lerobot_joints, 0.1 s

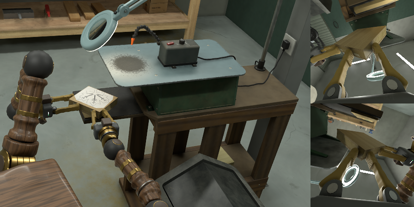R joints 90 -14 93 80 14 17 -106, 387 374 95, 20 98 -2, -98 20 0, 23. L joints 158 18 -73 138 106 -103 -159, 325 482 95, 99 -10 0, 10 99 0, 53. Torso joints 77. Camera -196 -766 1047, 49 67 -57, 85 -52 12
{"right_j1.pos": 90.1, "right_j2.pos": -14.4, "right_j3.pos": 93.2, "right_j4.pos": 80.3, "right_j5.pos": 14.1, "right_j6.pos": 17.0, "right_j7.pos": -105.8, "right_grip.pos": 23, "left_j1.pos": 157.7, "left_j2.pos": 18.2, "left_j3.pos": -73.2, "left_j4.pos": 138.1, "left_j5.pos": 105.8, "left_j6.pos": -102.6, "left_j7.pos": -158.6, "left_grip.pos": 53, "t1.pos": 76.8}

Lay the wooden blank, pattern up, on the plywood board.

{"right_j1.pos": 83.4, "right_j2.pos": -17.5, "right_j3.pos": 92.1, "right_j4.pos": 73.2, "right_j5.pos": 9.7, "right_j6.pos": 10.7, "right_j7.pos": -108.5, "right_grip.pos": 22, "left_j1.pos": 152.0, "left_j2.pos": 25.3, "left_j3.pos": -65.6, "left_j4.pos": 135.0, "left_j5.pos": 108.9, "left_j6.pos": -102.9, "left_j7.pos": -164.7, "left_grip.pos": 50, "t1.pos": 77.5}
